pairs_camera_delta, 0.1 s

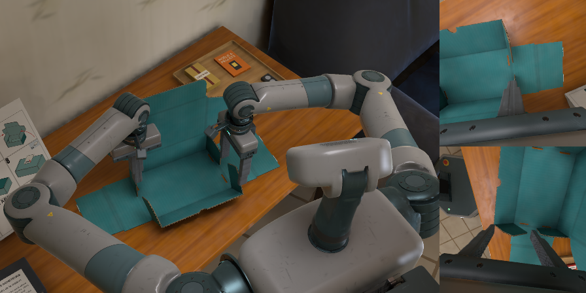R 37 55 1670, -5 63 77, -46 -70 55, 90. L -221 81 1665, -5 64 77, -89 33 -33, 0. Base. Camera 1420, 5 -64 -77

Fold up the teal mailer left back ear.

R: position x=-4 y=-7 z=+25 rotation rx=-0.4 ry=+0.2 rz=-0.2 grip=-4 | L: position x=-1 y=+4 z=+7 rotation rx=-0.1 ry=+0.1 rz=-0.1 | base forward=+0 left=+0 turn_left=+0.0
